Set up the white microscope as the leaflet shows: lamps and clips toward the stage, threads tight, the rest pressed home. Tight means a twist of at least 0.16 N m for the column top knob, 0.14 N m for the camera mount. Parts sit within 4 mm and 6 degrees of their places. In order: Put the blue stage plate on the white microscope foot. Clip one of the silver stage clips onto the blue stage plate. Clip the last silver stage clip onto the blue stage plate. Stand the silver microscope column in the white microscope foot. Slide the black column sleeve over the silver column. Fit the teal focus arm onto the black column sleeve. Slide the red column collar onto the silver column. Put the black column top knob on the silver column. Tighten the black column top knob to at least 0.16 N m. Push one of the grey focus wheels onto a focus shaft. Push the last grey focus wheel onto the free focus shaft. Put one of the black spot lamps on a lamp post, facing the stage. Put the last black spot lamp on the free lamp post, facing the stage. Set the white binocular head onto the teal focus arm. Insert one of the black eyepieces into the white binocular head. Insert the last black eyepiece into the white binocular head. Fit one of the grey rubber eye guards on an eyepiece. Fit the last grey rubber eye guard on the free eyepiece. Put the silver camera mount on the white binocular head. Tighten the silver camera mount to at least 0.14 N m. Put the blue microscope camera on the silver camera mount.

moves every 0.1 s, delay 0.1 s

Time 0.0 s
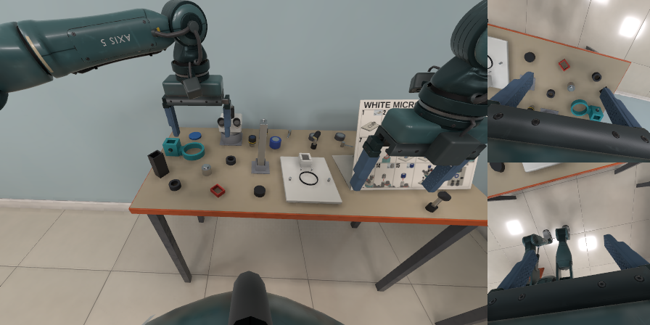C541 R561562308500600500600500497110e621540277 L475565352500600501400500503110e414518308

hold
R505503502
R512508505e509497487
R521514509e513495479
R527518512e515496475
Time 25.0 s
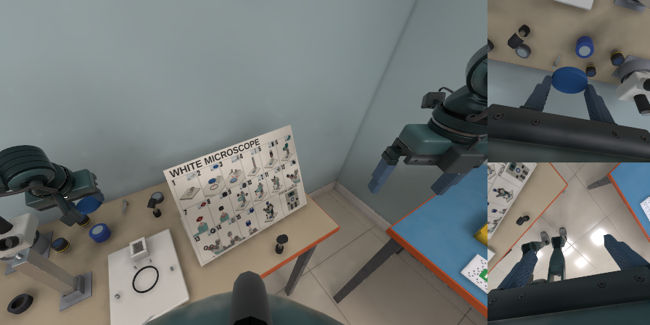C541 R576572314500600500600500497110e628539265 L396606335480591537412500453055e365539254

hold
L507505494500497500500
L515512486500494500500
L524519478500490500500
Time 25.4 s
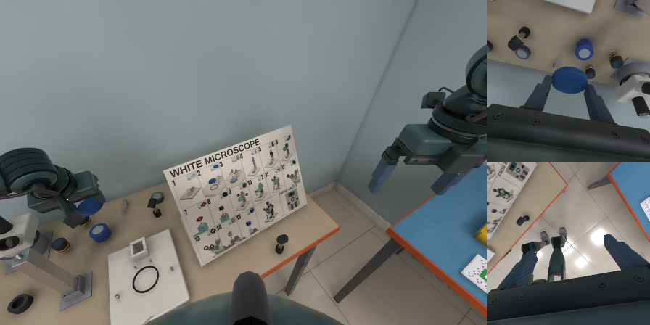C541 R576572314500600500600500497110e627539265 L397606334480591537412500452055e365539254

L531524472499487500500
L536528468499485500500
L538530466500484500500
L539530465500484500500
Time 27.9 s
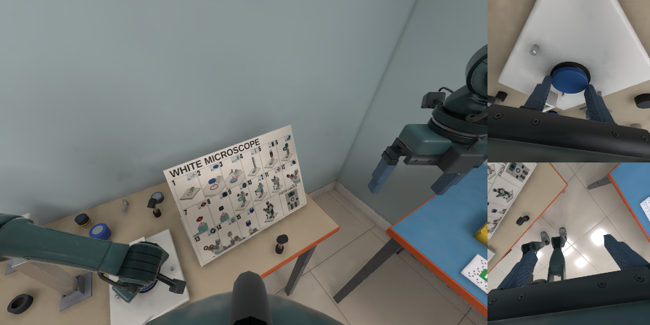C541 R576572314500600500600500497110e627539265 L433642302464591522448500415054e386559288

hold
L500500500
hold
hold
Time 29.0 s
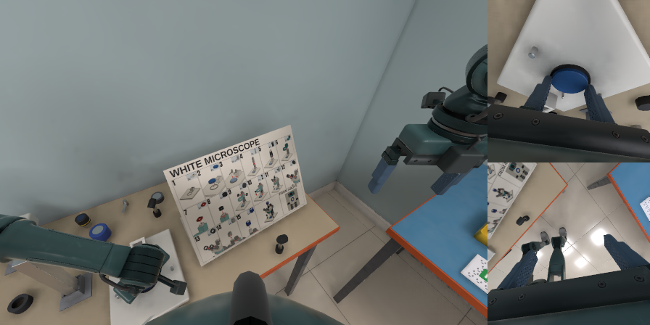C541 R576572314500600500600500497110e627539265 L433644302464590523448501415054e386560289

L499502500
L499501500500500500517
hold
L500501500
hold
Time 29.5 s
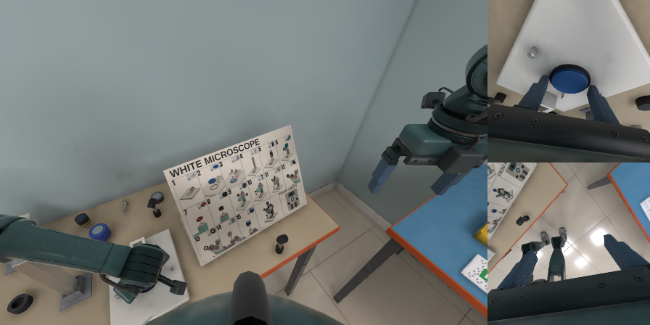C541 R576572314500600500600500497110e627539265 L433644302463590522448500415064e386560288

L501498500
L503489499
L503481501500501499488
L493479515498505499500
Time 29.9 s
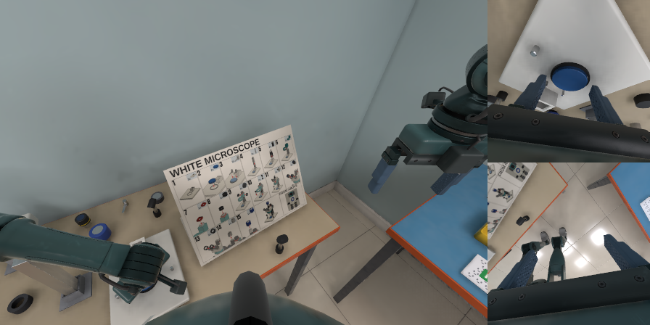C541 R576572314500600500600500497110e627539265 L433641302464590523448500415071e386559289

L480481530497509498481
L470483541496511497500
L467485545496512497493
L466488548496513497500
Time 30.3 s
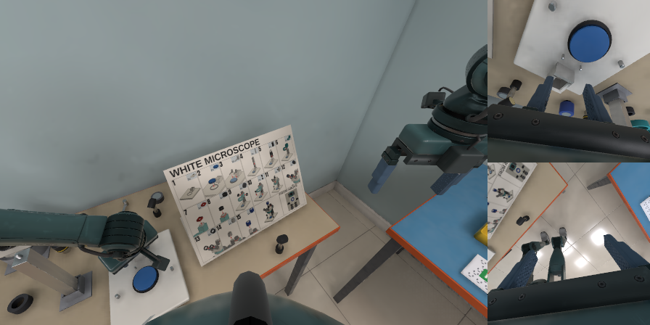C541 R576572314500600500600500497110e627539265 L424633315470593523437499422046e378550283

L465491548496514497493
L464496548497514497500
L464500548497513498497
L465505548497513498500e505496509
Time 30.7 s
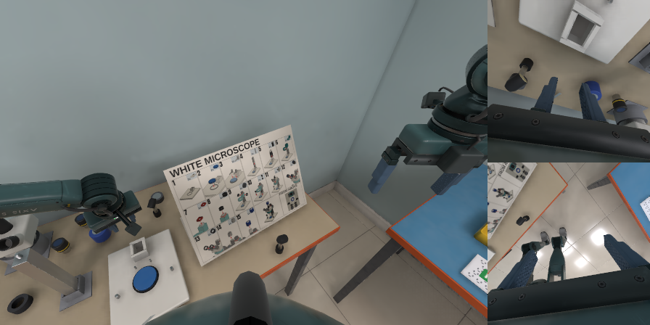C541 R576572314500600500600500497110e627539265 L410630336478595523423498436034e374544276

L466508548498514497500
L467510545499513497500
L471512540499512498500
L479515529499508499500
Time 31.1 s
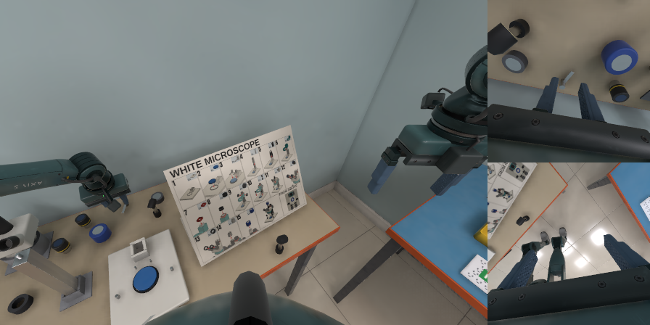C541 R576573314500600500600500497110e627539265 L395634356487596523413500451034e377544281

L488517516499505500500
L496512506
hold
L501501500
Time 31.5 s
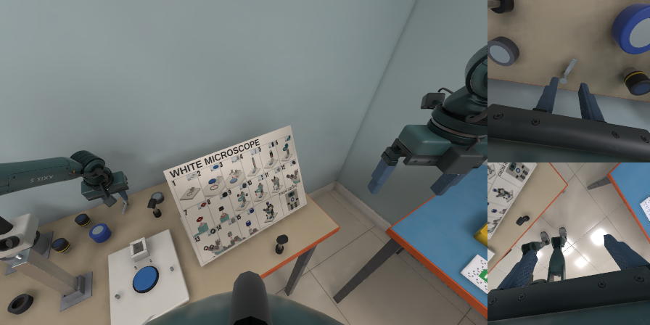C541 R576573314500600500600500497110e627539265 L391639362489597523410500457034e381548286

L500500500
L500501501
L501505504
L502511508500500500495
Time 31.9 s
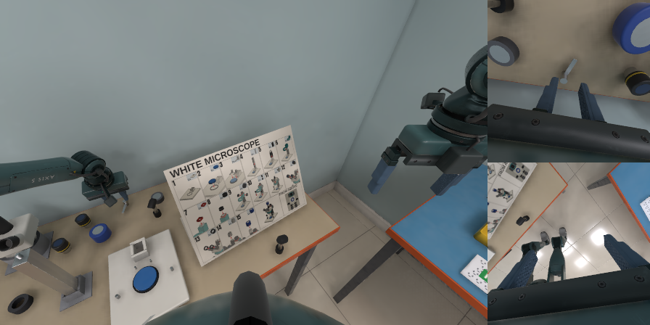C541 R576573314500600500600500497110e627539265 L391639363488597523410499457034e381548287

L501516509
L500518507500500500495
L499516505
L498512503
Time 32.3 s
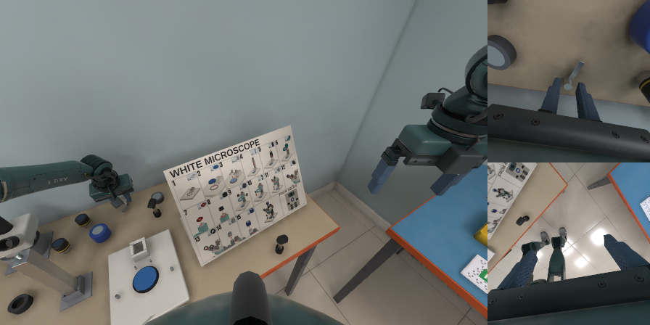C541 R576573314500600500600500497110e627539265 L391646366489597523410500457026e385552290

L499507502
hold
hold
L500499500500500500474
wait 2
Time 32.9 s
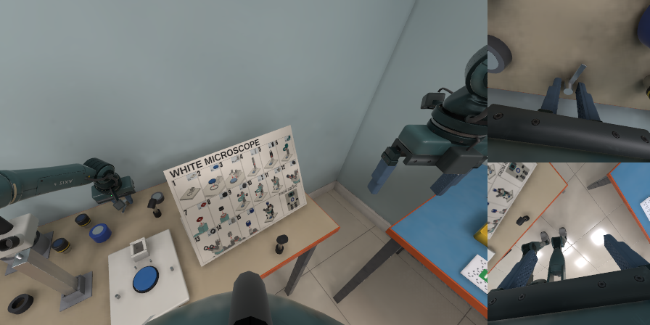C541 R576573314500600500600500497110e627539265 L391648367489597523410500457026e387555292

hold
hold
hold
hold
hold
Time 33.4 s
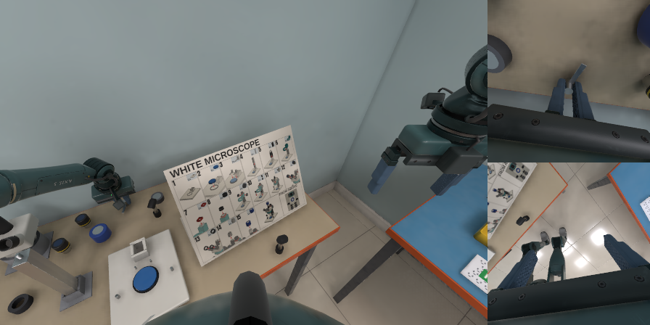C541 R576573314500600500600500497110e627539265 L391648367489597523410500457013e387555292

hold
hold
L500490500
L502479497
L509474485500498500500
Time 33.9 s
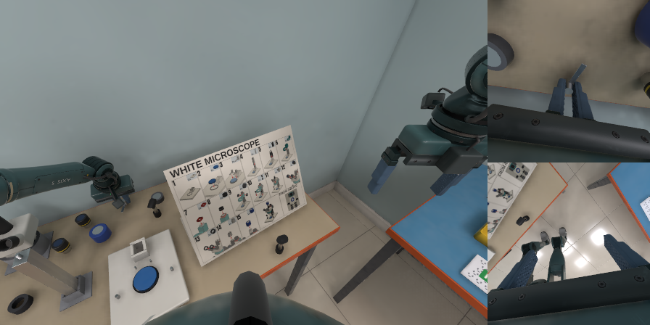C541 R576573314500600500600500497110e627539265 L391645367489597523410500457013e387554291

L516475470500495500500
L522477459500493499500
L526480454499493499500e481483476
L528481451499493499500
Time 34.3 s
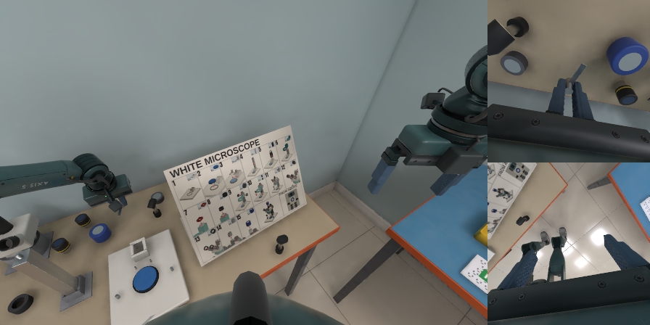C541 R576573314500600500600500497110e627539265 L398635353487597523413500451013e378546283

L528482450499492500500
L528486449499492500500
L529490449500492499500
L529495448500492499500
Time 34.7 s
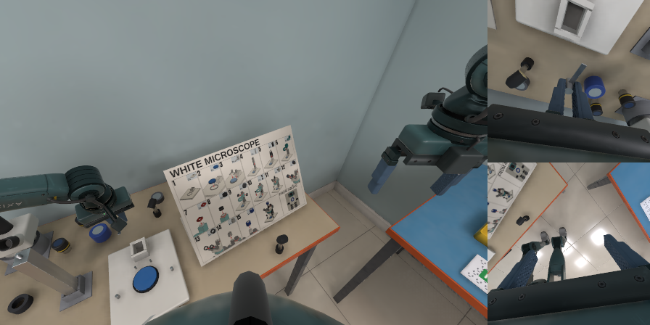C541 R576573314500600500600500497110e627539265 L408628335485597521418500443013e372542273

L528500449499492500500
L525510457499493500500
L520520467500494500500
L512525480500496500500e506509512
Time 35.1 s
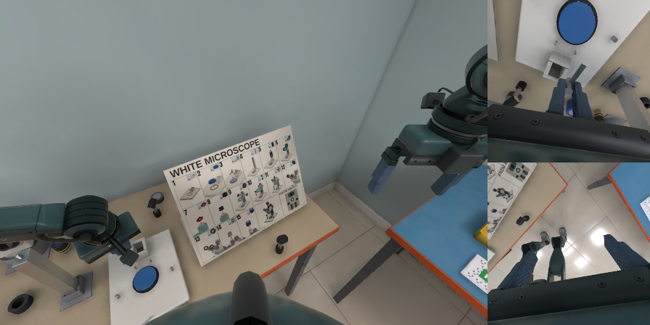C541 R576573314500600500600500497110e627539265 L421630312484597519426501433013e370544269

L505523491500498499500e507507511
L501514498
hold
hold
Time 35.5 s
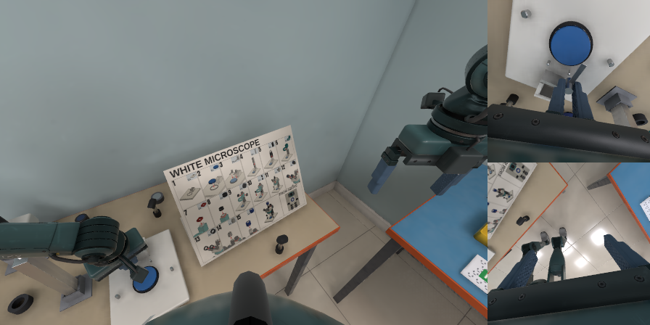C541 R576573314500600500600500497110e627539265 L423638309484597519428501431013e372547273

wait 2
L500500500
L501502500
L501505501500500501500
L501506501
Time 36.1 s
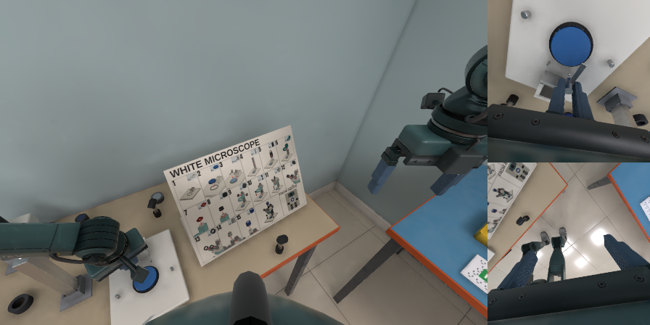C541 R576573314500600500600500497110e627539265 L423638309484597519428501431013e372547273

L501506500
L501506499
L501506500
L500505500
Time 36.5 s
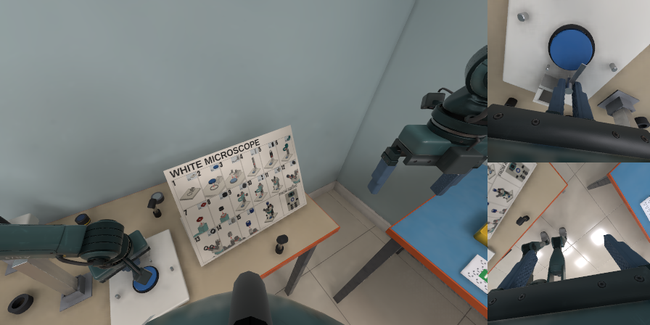C541 R576573314500600500600500497110e627539265 L424641309483597519428501431013e373548275

L500505500
L500508500
L500507501
L500505500
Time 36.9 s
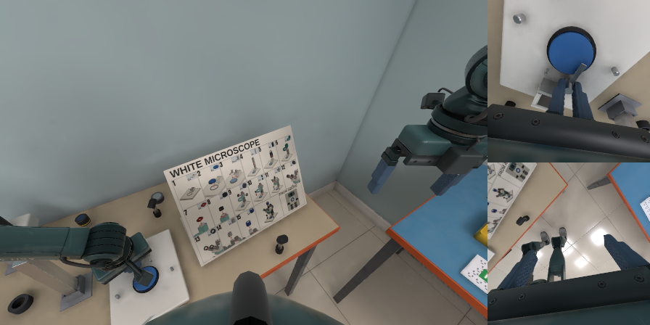C541 R576573314500600500600500497110e627539265 L424643309483597519428501431013e374550275

L500505500
L500504501
L500500500
hold
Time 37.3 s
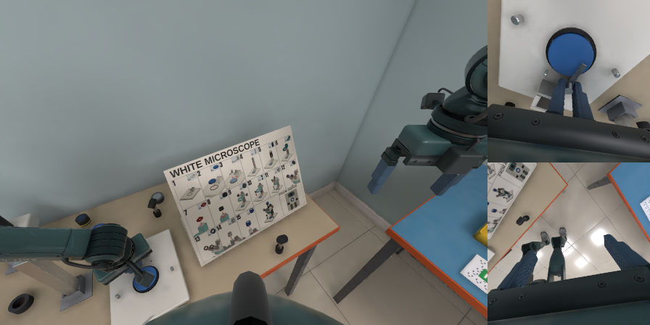C541 R576573314500600500600500497110e627539265 L424644309483597519428501431013e374550276

L500500501
hold
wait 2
L500501501
L500502501
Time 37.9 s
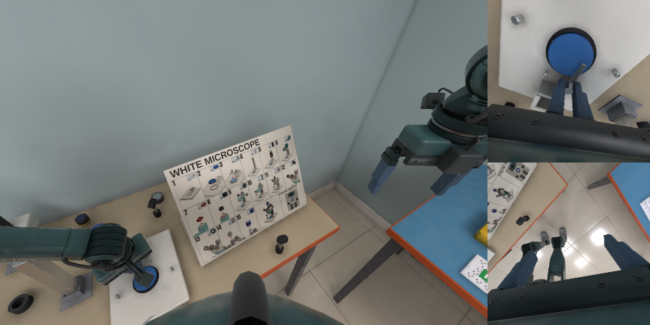C541 R576573314500600500600500497110e627539265 L424644309483597519428501431013e374550276

L500503501
L500504501
L500504501500501500500
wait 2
L500503501500500500500
L500501501500500500515
L500501501500500500514
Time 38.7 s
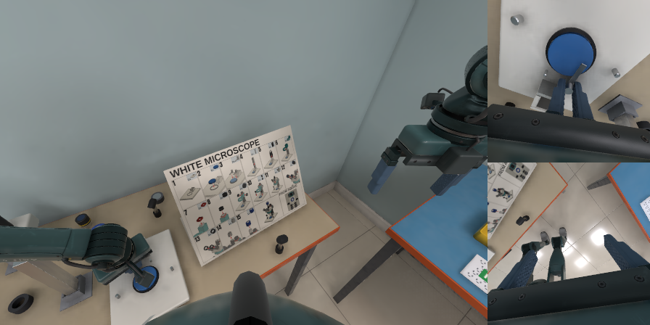C541 R576573314500600500600500497110e627539265 L424644309483597519428500431014e374550276

hold
hold
L500498499
L501490498
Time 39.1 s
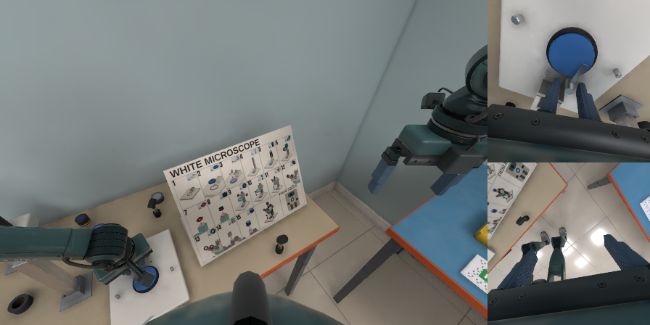C541 R576573314500600500600500497110e627539265 L424644309483597519427500431027e374550276

L503479498500499499500
L504470507500496497500
L503466519500491495500
L500466533500486493500
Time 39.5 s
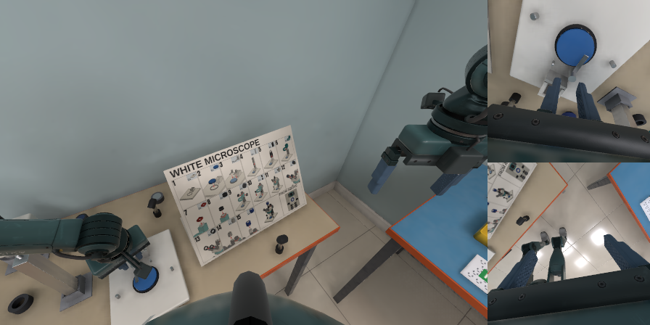C541 R576573314500600500600500497110e627539265 L425634311485597518430503428027e373547274

L498466543500483491500
L498467548500481490500
L499468549500481490505e506487513
L501471550500481490500
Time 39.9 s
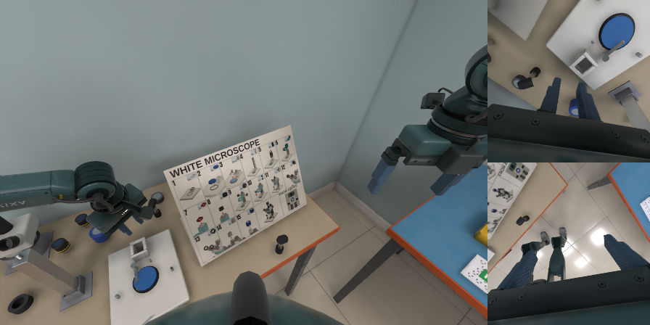C541 R576573314500600500600500497110e627539265 L425620329493599515452510413028e373542274

L504475553500480490500
L508484555499480490500
L513493555498480490500
L518506552497480489500
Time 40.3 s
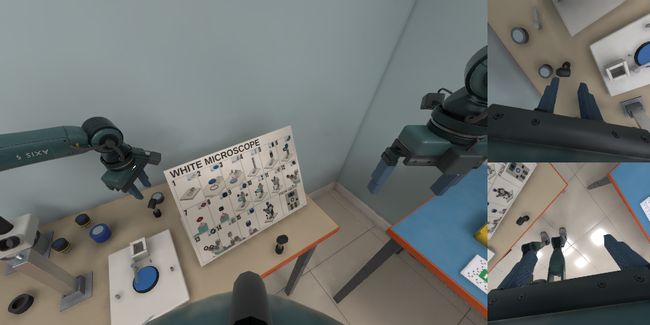C541 R576573314500600500600500497110e627539265 L427611351504599513481514403032e379539284

L523517548497479489505
L527532536496478490500
L529543523496479491500
L528547514496481492497
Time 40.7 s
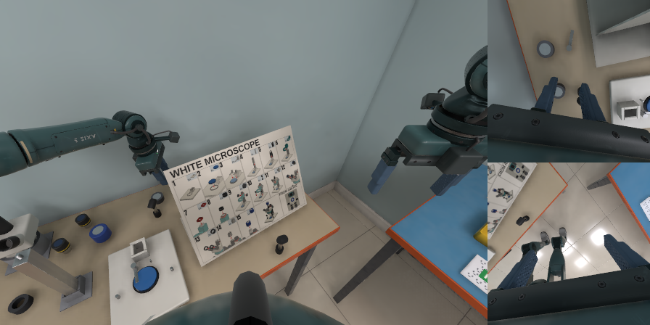C541 R576573314500600500600500497110e627539265 L438620369517598509514507401037e393545298

L524545509497484493500
L517537505498490495500
L511528502499495498500
L505516501
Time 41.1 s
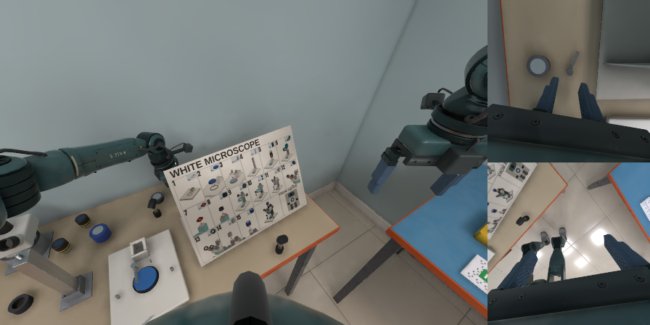C541 R576573314500600500600500497110e627539265 L447636373524597508533500406034e404557304

Le502500500
L499501500501500500500
L500499500
hold
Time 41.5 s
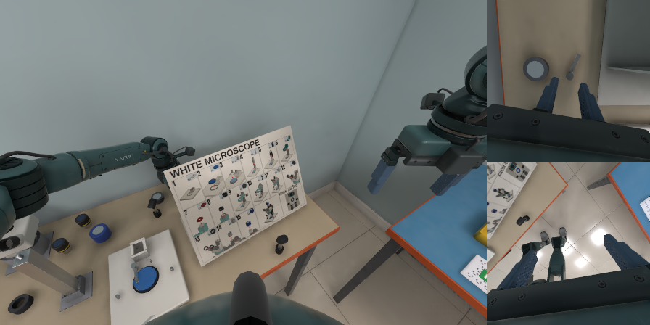C541 R576573314500600500600500497110e627539265 L448639373524597509534501406034e406558304

L501501499
L503507500500498500500
L505513501500497500496
L506517501500497500500
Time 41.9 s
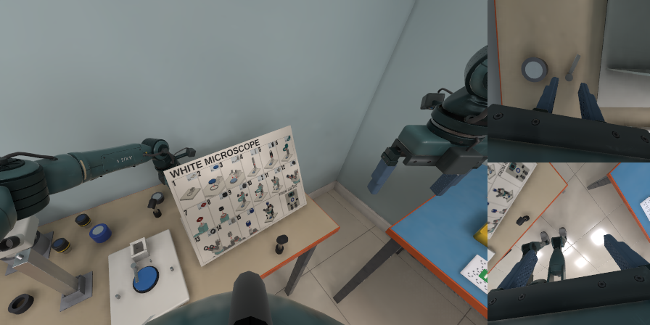C541 R576573314500600500600500497110e627539265 L448641373524597510536500407034e406559304

L506518502500498500493
L505517501
L503513501
L502507501
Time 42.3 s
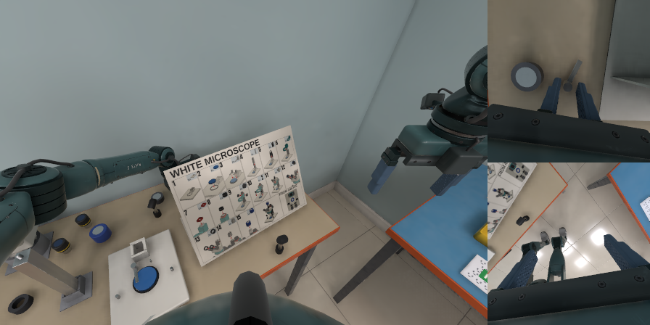C541 R576573314500600500600500497110e627539265 L450647374523597510538500408026e411563305

hold
L500500500
L500500500500500500474
hold
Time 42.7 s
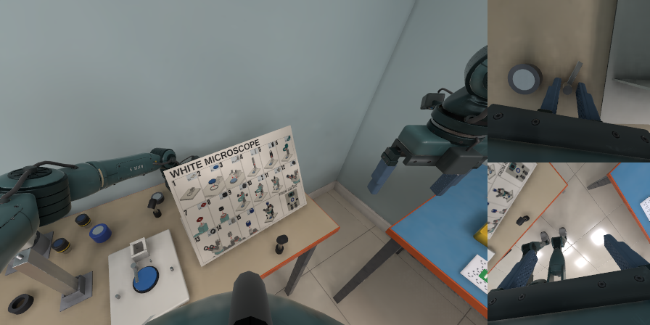C541 R576573314500600500600500497110e627539265 L451649374524597510538500407026e412564305

L500500500
hold
hold
hold
L500489500
